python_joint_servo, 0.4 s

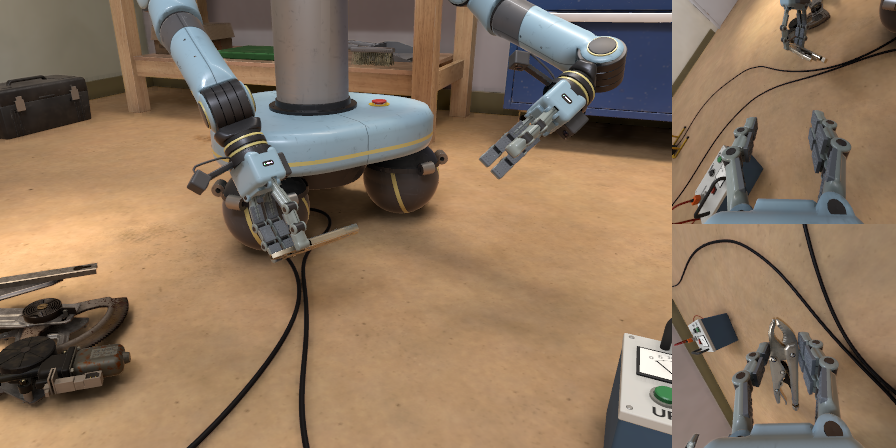R joints 2 10 86 26 -29 -114, 429 -281 160, 58 12 -80, -79 -17 -59, 37. L joints 39 -2 58 58 -81 34, 529 24 265, -2 -85 -52, -75 35 -55, 67. Torso joints 41. Camera 1051 -584 502, -78 47 -41, 53 85 -2
right.servo_j([0.037, 0.172, 1.509, 0.446, -0.502, -1.990])
right.gripper.move(0.037)
left.servo_j([0.683, -0.040, 1.009, 1.007, -1.411, 0.595])
left.gripper.move(0.067)
torso.move(0.041)

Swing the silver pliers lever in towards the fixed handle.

right.servo_j([-0.053, 0.361, 1.540, 0.360, -0.651, -1.524])
right.gripper.move(0.001)
left.servo_j([0.678, -0.001, 1.044, 1.043, -1.443, 0.609])
left.gripper.move(0.103)
